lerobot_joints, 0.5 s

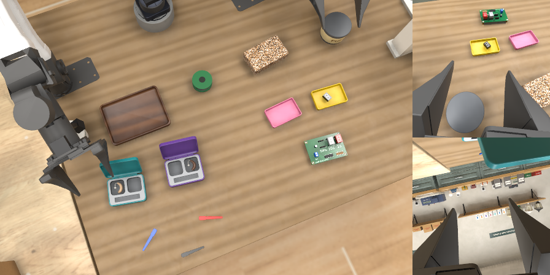R joints -3 -42 156 0 85 -1, 358 -301 1000, 92 4 -40, -4 100 2, 75. L joints -55 -32 153 41 34 102, 293 344 1008, 77 -34 -53, -47 -87 -13, 75. Camera 570 -152 1817, -22 12 -97, 47 88 0
{"right_j1.pos": -3.0, "right_j2.pos": -41.9, "right_j3.pos": 155.7, "right_j4.pos": -0.2, "right_j5.pos": 84.7, "right_j6.pos": -0.9, "right_grip.pos": 100, "left_j1.pos": -54.7, "left_j2.pos": -31.9, "left_j3.pos": 153.1, "left_j4.pos": 41.1, "left_j5.pos": 34.1, "left_j6.pos": 102.3, "left_grip.pos": 100}

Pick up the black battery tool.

{"right_j1.pos": -4.6, "right_j2.pos": -33.2, "right_j3.pos": 152.7, "right_j4.pos": -3.9, "right_j5.pos": 77.4, "right_j6.pos": -5.9, "right_grip.pos": 62, "left_j1.pos": -50.5, "left_j2.pos": -29.7, "left_j3.pos": 151.6, "left_j4.pos": 39.2, "left_j5.pos": 35.5, "left_j6.pos": 98.4, "left_grip.pos": 62}
